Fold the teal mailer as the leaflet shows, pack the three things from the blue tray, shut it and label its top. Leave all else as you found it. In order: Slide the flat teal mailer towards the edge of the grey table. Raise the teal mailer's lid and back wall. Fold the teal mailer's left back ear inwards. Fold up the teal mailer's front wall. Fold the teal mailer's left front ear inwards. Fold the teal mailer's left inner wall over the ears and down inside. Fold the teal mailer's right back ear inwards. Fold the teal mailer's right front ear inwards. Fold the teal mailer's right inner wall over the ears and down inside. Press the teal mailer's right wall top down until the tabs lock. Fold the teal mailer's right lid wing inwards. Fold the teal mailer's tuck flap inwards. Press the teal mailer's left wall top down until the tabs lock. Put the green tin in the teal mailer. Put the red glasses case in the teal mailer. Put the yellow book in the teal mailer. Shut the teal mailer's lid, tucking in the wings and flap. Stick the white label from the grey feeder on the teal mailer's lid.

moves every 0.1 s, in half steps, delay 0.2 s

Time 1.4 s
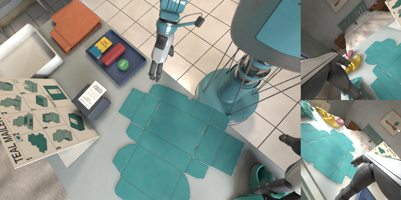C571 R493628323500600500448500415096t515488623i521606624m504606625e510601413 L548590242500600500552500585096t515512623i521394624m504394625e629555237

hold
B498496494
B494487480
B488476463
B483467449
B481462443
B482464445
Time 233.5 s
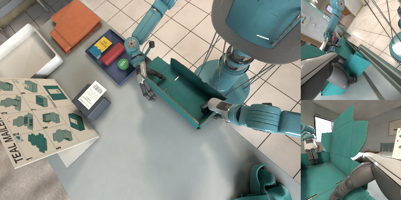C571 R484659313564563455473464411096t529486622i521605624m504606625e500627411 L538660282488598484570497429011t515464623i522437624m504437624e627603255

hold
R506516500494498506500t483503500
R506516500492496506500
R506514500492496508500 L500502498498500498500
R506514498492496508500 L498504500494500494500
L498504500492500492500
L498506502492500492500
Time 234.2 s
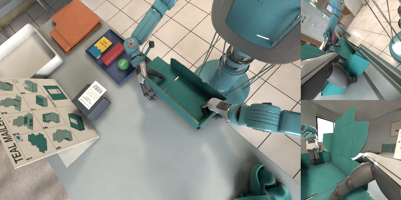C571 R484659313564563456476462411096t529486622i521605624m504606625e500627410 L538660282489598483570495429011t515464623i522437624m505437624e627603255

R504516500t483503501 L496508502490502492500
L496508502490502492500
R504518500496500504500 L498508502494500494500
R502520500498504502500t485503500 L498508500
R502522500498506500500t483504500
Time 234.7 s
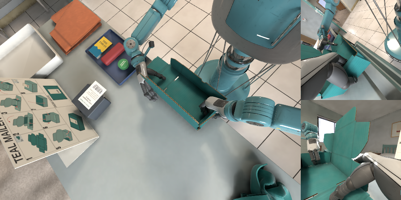C571 R484659313564563457477462411096t529486622i521605624m504606625e500627410 L537661282495597476569485430011t516465623i522438624m505438623e623603255

R502522500500506498500t484504501
R502524500500506498500t485504501
R502522500500508498500t484504501
R502522500500508498500t485504501
R502522500500508500500t486504501
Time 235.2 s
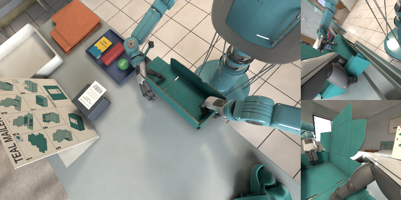C571 R483660313565562457472467410096t529486622i521605624m504606625e499626410 L537661282496597475570485430011t516465623i522439624m505439623e622603256

R504522500498506500500t487504501
hold
Rt485504501
Rt485504501
hold
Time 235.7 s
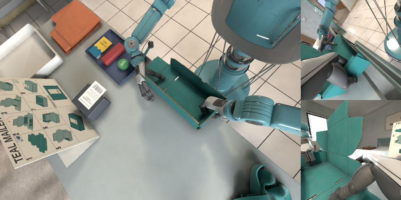C571 R483661314566562456467471410096t529487622i521605624m504606625e499626411 L537661282496597475570485430011t516465623i522439624m505439623e622603255

Rt484505501
hold
Rt483506501
hold
R506516496t482507501
hold
Rt481505500
hold
Rt480505500
Rt480507501
Rt481507501
Rt480507501
hold
Rt479507501
hold
Rt478508501
Rt477508501
hold
Rt476508501
Rt474509500
Rt474508500
Rt474508499
hold
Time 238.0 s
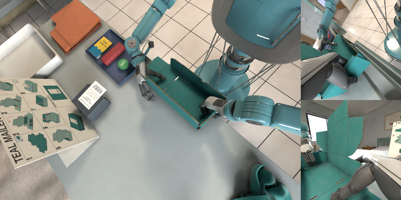C571 R483660313566561456467472410096t526487622i521605624m504606625e499626412 L537661282496597475570485430011t516465623i522439624m505439623e622603256

R502520500494500508500
Lt504474488i498516494m500508497
Rt473508499
Rt478507499
Rt479506499
R494510502t480506499
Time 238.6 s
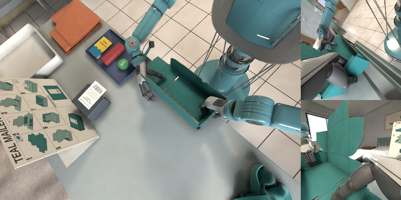C571 R484660313566561456467472410096t526488623i521605624m504606625e499626412 L537661282496597475570485430011t516465623i521439624m504439623e622603256

R484486507496498506500t481506500
R463466520497494512500t483505499
R434460547503490522500t495501499
R417464570509488534500t501497500e448450538
R414468582512484539500t503495501
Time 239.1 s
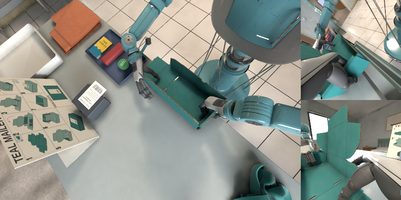C571 R478656316564565458470471409096t510494623i521605624m504606625e497625413 L537661282496597475569485430011t516465623i521439624m504439623e622603255

R437464575510472536500t504495500
R490458556503456530500t501497500
R536454540495442522500t502499500
R561454533493436518500
R565454527491436516500
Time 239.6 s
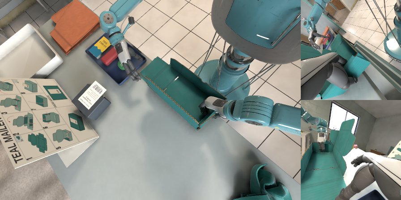C571 R466646335549584477504472404096t514488623i521605624m504606625e486613421 L537661282496597475569485430011t516465623i521439624m504439623e622602256

R569456521489438516500
R576464507483440517500
R585484488475444521500
R591498468465448520500
R594506460461452520500
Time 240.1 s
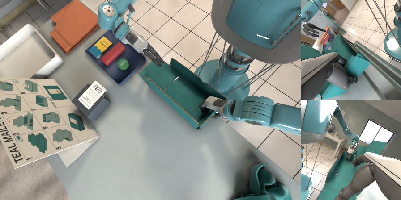C571 R484636341541591493559467426096t515488623i521605624m504606625e483610420 L537661282496597475569485430011t516465623i521439624m504439623e622602256

R594506458459454520500 Lt503474488i500515494
R594508458459454520500
R594508458459454522500
R594508458459454522500
R582522462463458518500
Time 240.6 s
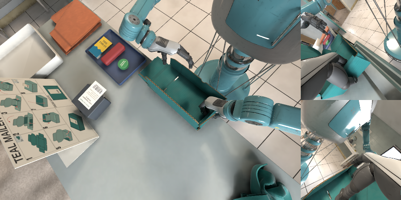C571 R508637330529592475589464472096t515488623i521605624m504606625e488617412 L537661282496597475569485430011t516465623i521439624m504439623e622602256

R552560464473470513500
R521588471484482507500
R501594480
R491582486
R490564492
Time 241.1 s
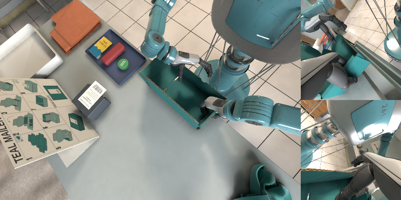C571 R522651320526588460596474506096t515488623i521605624m504606625e495623403 L537661282496597475570485430011t516465623i522439624m504439623e622602256

R492542496
R494532498
R496526498t507500501 L500508500500500498500
Rt511501501
Rt514502502
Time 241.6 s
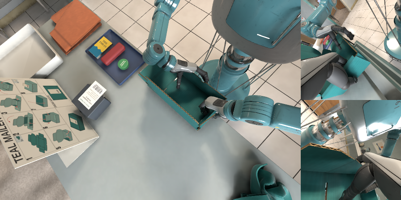C571 R521660318523588459597477506096t506487622i521605624m504606625e498625401 L537661282496597475570485430011t516465623i522439624m504439623e622602256

Rt516503502 Lt502475490i499514495
Rt518504503 Lt501482494i499510497m500506498
Lt501487496i499506499m500504499
Rt520505503 Lt501490497i499504499m500503499
Rt518506503 Lt501492497i499503499m500502499
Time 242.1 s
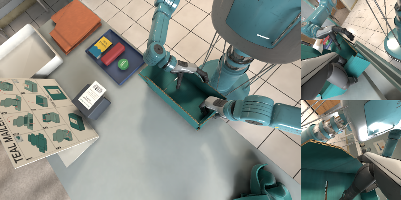C571 R521661318523588458597478507096t507486621i521605624m504606625e498625401 L537661282496597475570485430012t515465623i521438624m504439623e622602256

Rt521506502 Lt501493498i500503499
Rt523506502 Lt500494499i500502500m500502500
Rt524507502 Lt500495499m501501500
Rt524507502 Li500501500
Rt523508502 Lt500496499
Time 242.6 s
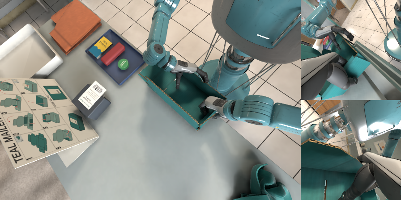C571 R520660317522588458597479507096t509486622i521605624m504606625e497625401 L537661282496597475570485430014t515467624i521437624m504438624e622603256

R500520504509504486500t522508503 Lm500501500
R500518500515512481500t521509503
R498516496517518479500
R500516498513516481500t522509503
R502518500509514482500
R502520500509512484500t523508502
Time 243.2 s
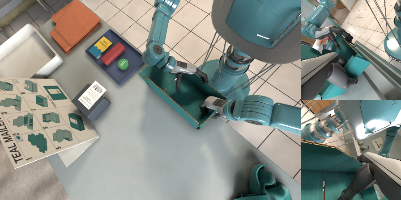C571 R520659316523589460597475500096t509488622i521605624m504606625e498625400 L537661282496597475570485430015t515467624i521437625m505437624e622603256

R500520500509510486500t524508503m498499501 Lt501496499
R500520500t525508502
Rt526508502
Rm496497501
Rt526508502
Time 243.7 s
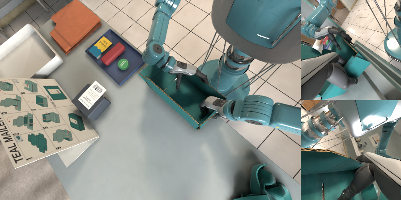C571 R520659316523589460596473494096t509489623i521605624m508608625e498625401 L537661282496597475570485430015t515467624i521437625m505437624e622603256

Rt526508502m495496501
Rt527508501m494496500
hold
Rm493495500
Rt528508501
Rt527508502m493495501
R500522500507512484500t526508502m492495501
R500520498507518484500m492494501
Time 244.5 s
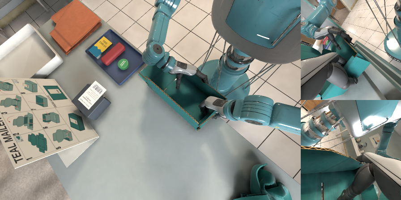C571 R520659315523589460596473495096t510488623i521605624m507608625e498625401 L537661282496597475570485430015t515467624i521437625m505437624e622603256

R500520496505520486500
R498520494505520486500m491494501
R498520494505518486500t527508501m491493501
R498522498t527507501
Rt529507501 Lt502494499m500503499
